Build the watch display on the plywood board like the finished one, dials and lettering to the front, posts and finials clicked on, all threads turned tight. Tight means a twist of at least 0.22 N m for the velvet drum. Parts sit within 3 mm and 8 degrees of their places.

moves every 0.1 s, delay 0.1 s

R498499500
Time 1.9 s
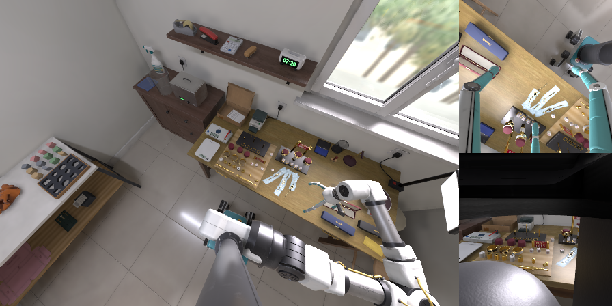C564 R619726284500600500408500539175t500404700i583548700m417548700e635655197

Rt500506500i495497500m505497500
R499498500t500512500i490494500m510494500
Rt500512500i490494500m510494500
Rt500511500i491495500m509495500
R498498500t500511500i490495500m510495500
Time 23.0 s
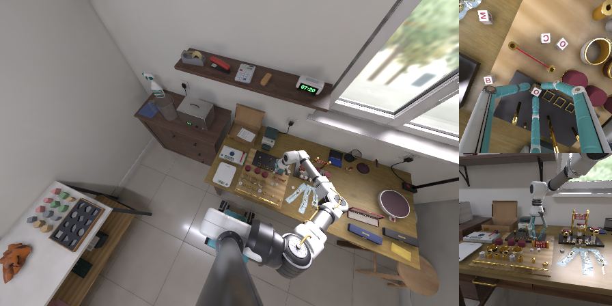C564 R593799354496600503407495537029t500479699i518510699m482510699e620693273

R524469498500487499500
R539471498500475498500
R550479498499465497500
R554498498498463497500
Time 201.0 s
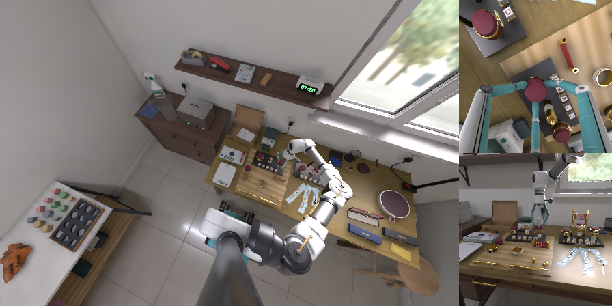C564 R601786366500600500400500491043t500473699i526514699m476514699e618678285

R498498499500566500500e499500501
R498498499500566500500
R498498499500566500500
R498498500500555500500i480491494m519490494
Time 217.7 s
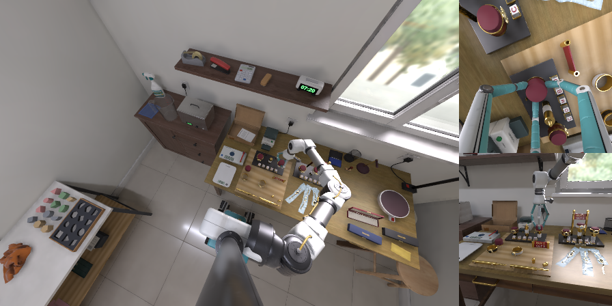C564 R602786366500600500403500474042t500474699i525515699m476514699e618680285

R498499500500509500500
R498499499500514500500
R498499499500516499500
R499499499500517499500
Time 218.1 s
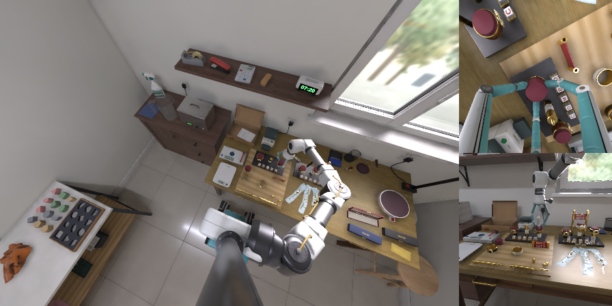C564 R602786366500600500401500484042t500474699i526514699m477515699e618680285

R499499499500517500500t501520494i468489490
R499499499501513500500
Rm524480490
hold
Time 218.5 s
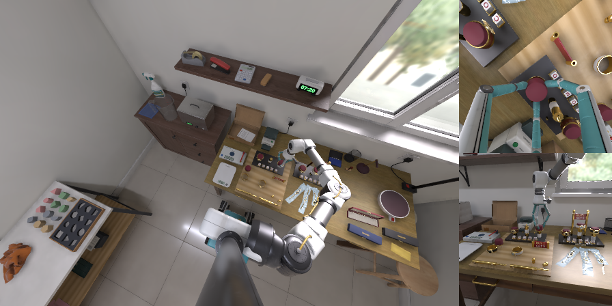C564 R602786366500600500400500500042t500474699i526514699m478516699e618680285

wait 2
Rt500513496i478493494m516486494
Rt500503499i495498499m504497499
R498498499t500499500i501500500m499500500
Rt500499500i501501500m499501500
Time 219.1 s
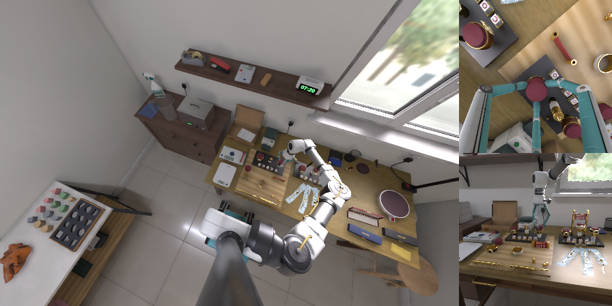C564 R602786366500600501400500501044t500473699i528514699m478516699e618680284

Rt500499500i501502500m498501500
Rt500498500i501502500m498501500
Rt500493500i505504500m493503500
Rt500489500i506504500m491503500
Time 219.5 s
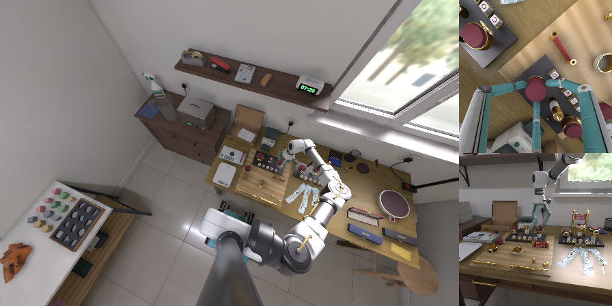C564 R602786366500600501400500502050t500470699i529516699m475518699e618680284

Rt500492500i504503500
Rm496500500
hold
hold
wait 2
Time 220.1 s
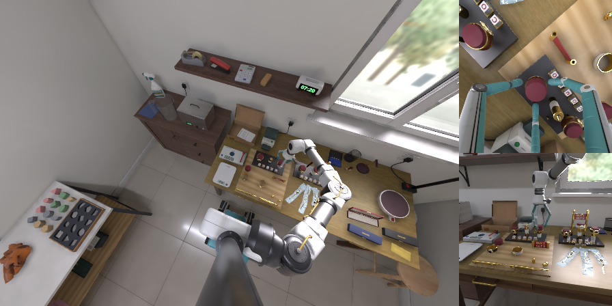C564 R602786366500600501400500502065t500461699i534519699m467519699e618680284

R498489499
R496478498500499500500
R484467495500493500500
R469462490499485500500
R453464486499472500500
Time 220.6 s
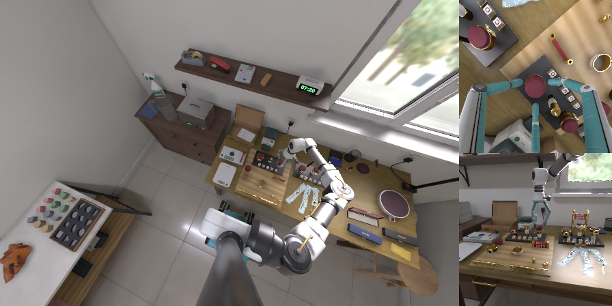C564 R600781366500600501400500500065t500461699i534519699m467519699e620677283

R444471482499460500500
R437484480499448500500
R434497478499442500500
R434510479500448500500e487504515
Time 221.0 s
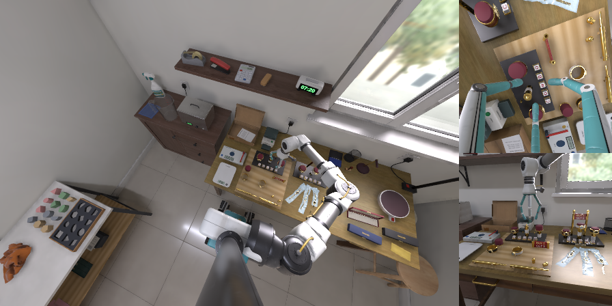C564 R583771361500600500408500460065t500461699i534519699m467519699e621673284

R435520479500458500500
R437527480500466500500
R438531480499470500500
R438533481499471500500
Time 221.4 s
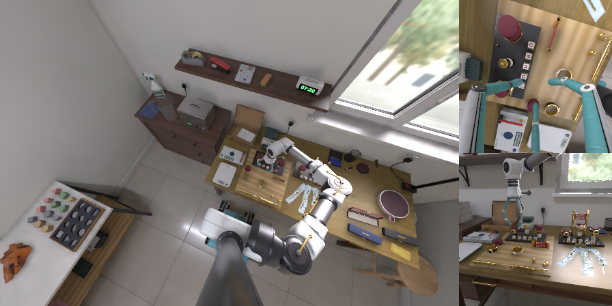C564 R562777354501600500443501418065t500461699i534519699m467519699e616675290

R439534480500472500500
R439534481500471500500
R441534481500472500500
R452532485500477501500
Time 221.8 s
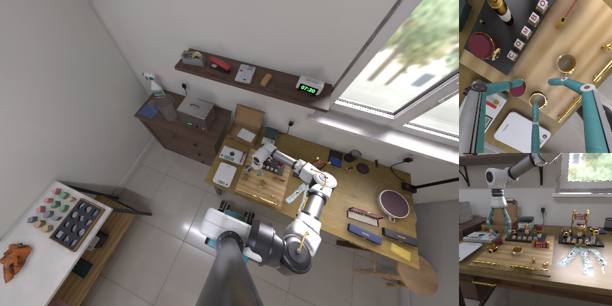C564 R542788348501600500474500403065t500461699i534519699m467519699e606682297

R466529488500484500500
R481519493
hold
R497502499500499500500
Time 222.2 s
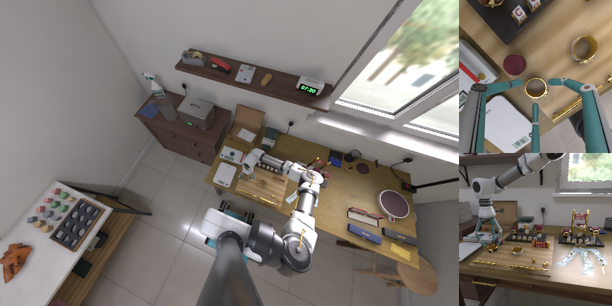C564 R529798343501600500496500400065t500461699i534519699m467519699e597689301

hold
hold
hold
R500505499
R500511498
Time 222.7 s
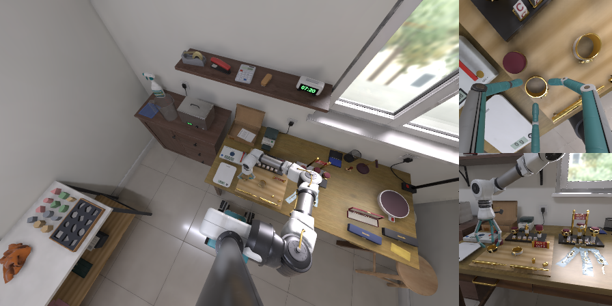C564 R528799343501600500497500400065t500461699i534519699m467519699e596689301

R500516498
R499515499501500501500
R499510500
hold
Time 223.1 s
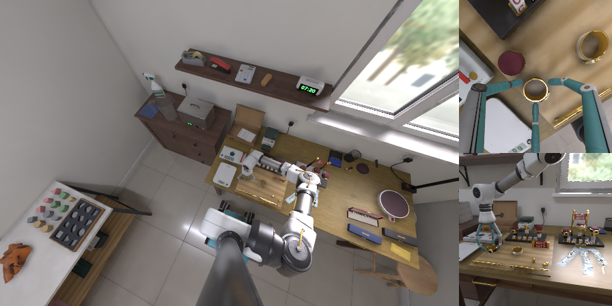C564 R528804343500600500497500400065t500461699i534519699m467519699e596692300

hold
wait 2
Rt500504500i496498500m504498500
hold
Rt500504500i496498500m504498500
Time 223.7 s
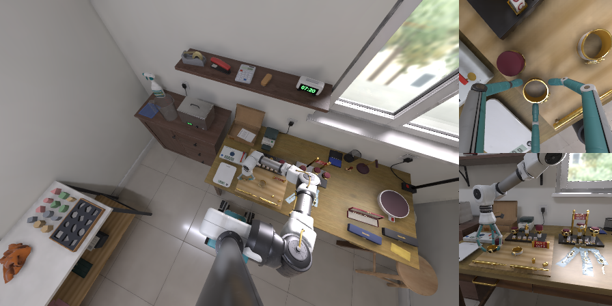C564 R528805343500600500497500400065t500461699i534519699m467519699e596693300

Rt500504500i496498500m504497500
Ri496498500m504497500
Rt500504500i496498500m504497500
Rt500501500m503498499
Rt500506499i492496498m509496498
Rt500510498i487492497m514493496
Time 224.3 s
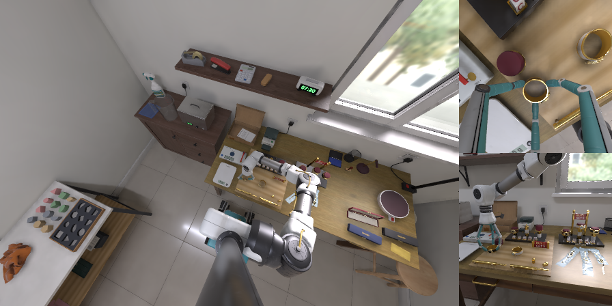C564 R528805343500600500497500400053t500467699i529516700m472516700e596693300

Rt500511497i486492496m514492496
Rt500510498
hold
hold
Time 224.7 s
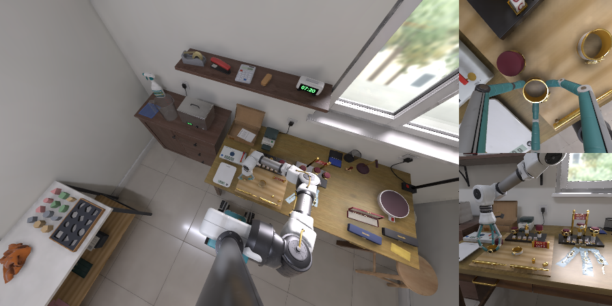C564 R528805343500600500497500400051t500468699i528516699m473516699e596693300

hold
R501492500
R506484502
R516471505
R527462508500501499500e525473496
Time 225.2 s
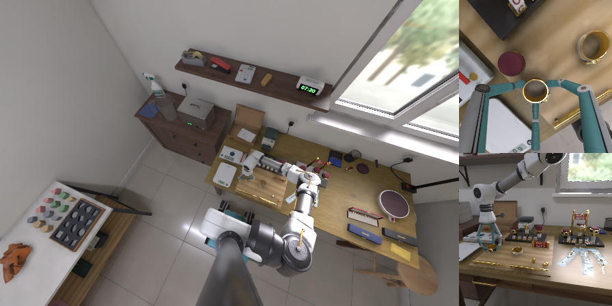C564 R529803343500600500497500400051t500468699i528516699m473516699e597692299

R539458512500502499500
R547461515499503500500
R553468517499504500500
R557476518500505500500
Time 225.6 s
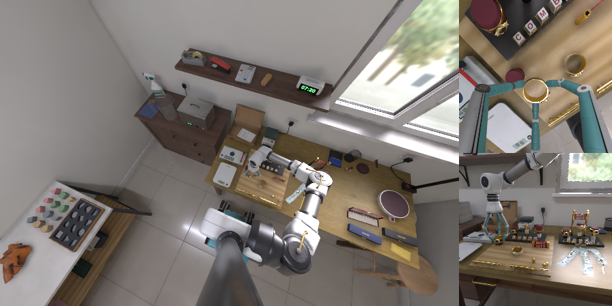C564 R541790347500600501495501400051t500468699i528516699m473516699e606682297

R560481519500505500500
R561484519500505500500
R561484519500505500500
R561484519500505499500
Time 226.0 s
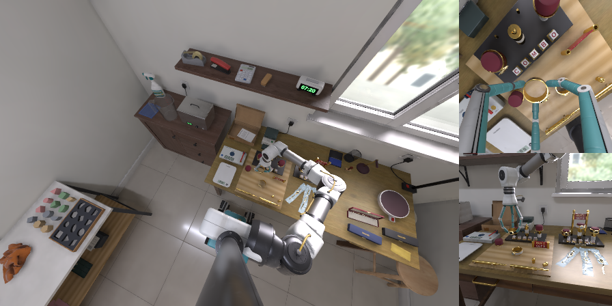C564 R561783353500600500489500401051t500468699i528516699m473516699e615677291

R562484518500505499500
R561484519501505499500
R561484519501505499500
R559486518501505499500
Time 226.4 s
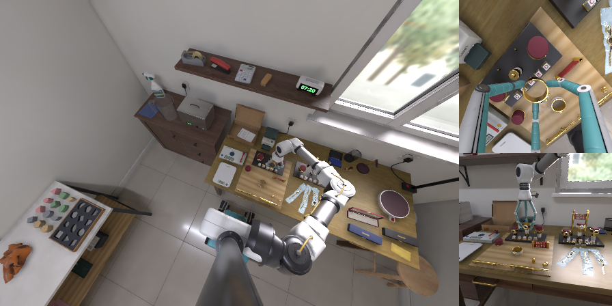C564 R582778360500600500483500401051t500468699i528516699m473516699e620673286

R547494515500504500500
R533503510500503500500
R517506505
R507503502
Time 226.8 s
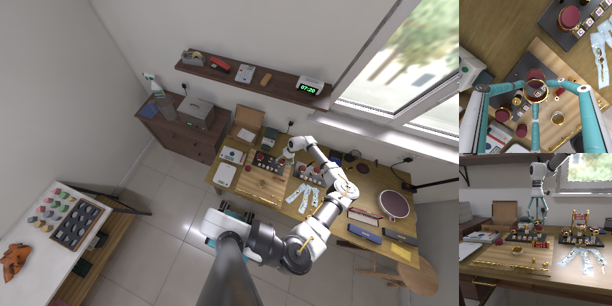C564 R598776365500600500479500402051t500468699i528516699m473516699e621673284

R501499500501500499500
R499499499
hold
hold
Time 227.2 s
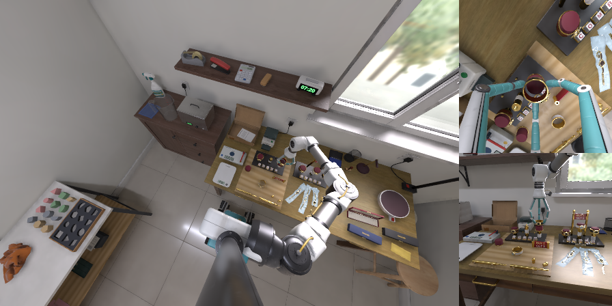C564 R601777366500600501478501402051t500468699i528516699m473516699e621673284

R498500500
R499502500
R499504500
R499505499
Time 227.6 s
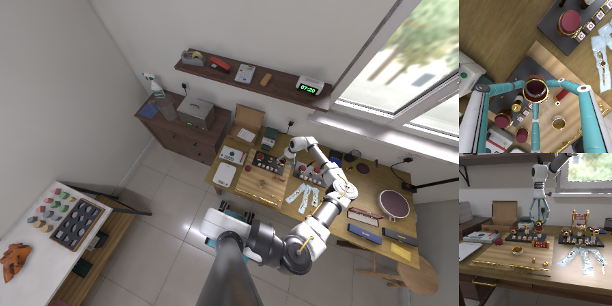C564 R601778366501600501478501402051t500468699i528516699m473516699e620673284

R498506499
R498506499
R498506499m513491497
R499506500
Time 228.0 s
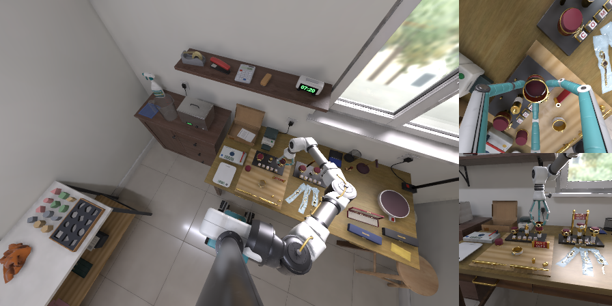C564 R601780366501600501478501402051t500468699i528516699m473516699e620675284

R499506500
R499505500
R499505499
R499505499
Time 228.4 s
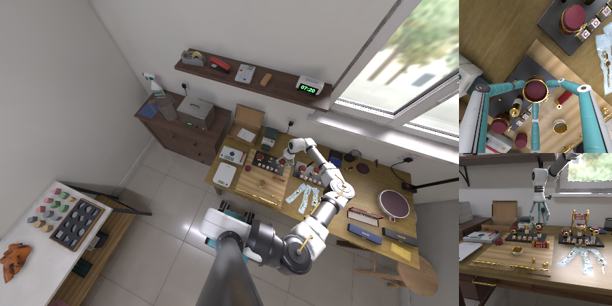C564 R601783366501600501478501402051t500468699i528516699m473515699e619676285

R499506499
R499506499
R499506499
R498506499
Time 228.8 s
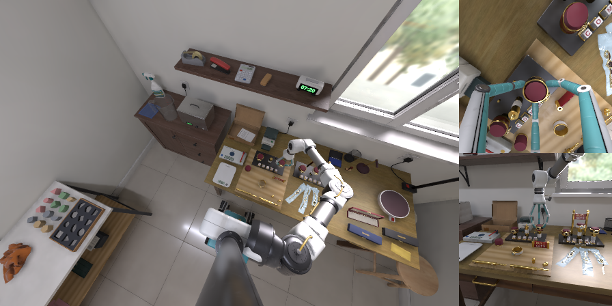C564 R601785366501600501478501402051t500468699i527516699m473515699e618677285

R498504499
hold
hold
R499499500
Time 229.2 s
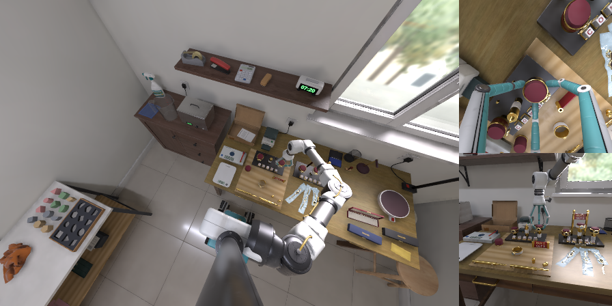C564 R601787366501600501478501402051t500468699i527516699m473515699e618678285

Ri488491497
hold
Rt500507499i491493498m510494498
Rt500503499i497498499m503498499
Rt500499500i500501500m499500500
Rt500499500i501501500m499501500
Rt500498500i501501500m498501500
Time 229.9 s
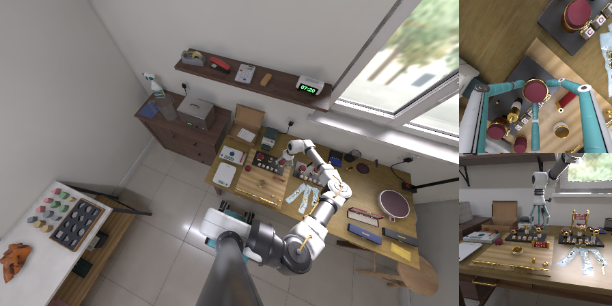C564 R601787366501600501478501402054t500466699i529517699m471516699e618678285

Rt500498500i502501500m498501500
Rt500497500i502502500m497501500
Rt500498500i502502500m497502500
Ri502501500
hold
hold
Rt500499500
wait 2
R499489499
R498480499500499500500
